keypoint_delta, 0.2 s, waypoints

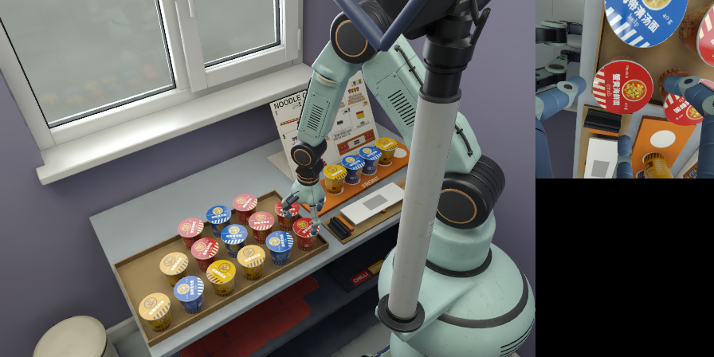R 77 895 875, 0 100 2, -28 -2 96, 91, tips 0 -54 147, 47 27 147, -46 26 146. Base. Camera 1014, -3 65 76, 100 4 0

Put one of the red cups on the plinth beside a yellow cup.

R499501497499499495499500504t500499500i500500500m500501500
